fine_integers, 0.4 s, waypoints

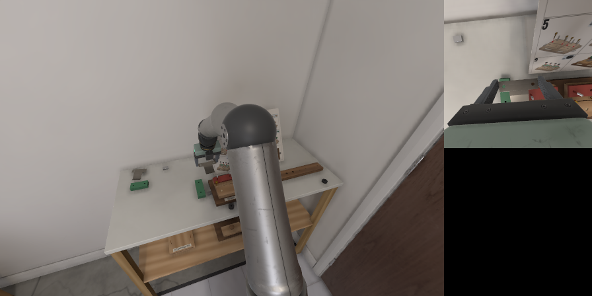R 651 -8 122, 29 0 -96, 0 -100 0, 85. Base. Camera 16 123 677, 77 -25 -59, -31 -95 0
65127,-787,12217,-31083,61,-4525,8502,0,0,0

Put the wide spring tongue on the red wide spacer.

60440,-6873,10891,-31095,196,-4527,7400,-1,2,0
